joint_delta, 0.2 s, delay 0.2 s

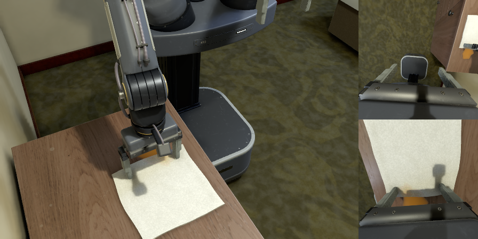R joints 21 44 -3 83 -23 47 -9, 510 -395 815, 1 0 -100, 3 -100 0, 110. L joints -40 37 -1 76 -15 81 43, 444 -38 1074, 0 0 -100, 0 -100 0, 110. Torso joints 500. Camera 973 -549 1470, -62 30 -73, 44 90 -1

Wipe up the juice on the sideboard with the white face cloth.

R515442485617487440500500 L500500500499500500500500
